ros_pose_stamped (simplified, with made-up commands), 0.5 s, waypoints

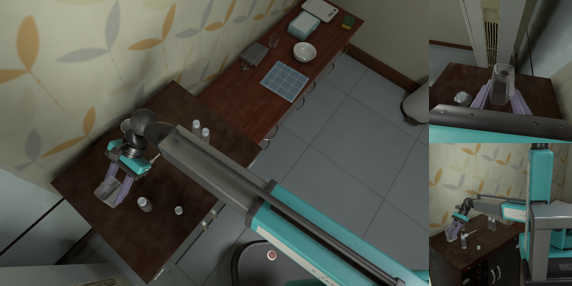R 419 678 89, -54 47 -70, 68 74 -2, 46. Camera 215 426 896, 41 -9 -91, -8 -100 6
pose: {position: {x: 0.4185, y: 0.6776, z: 0.0891}, orientation: {x: -0.339, y: -0.858, z: -0.130, w: 0.364}}
gripper: {position: 0.0456}

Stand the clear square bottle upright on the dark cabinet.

pose: {position: {x: 0.4119, y: 0.6759, z: 0.0485}, orientation: {x: -0.302, y: -0.872, z: -0.122, w: 0.365}}
gripper: {position: 0.0406}
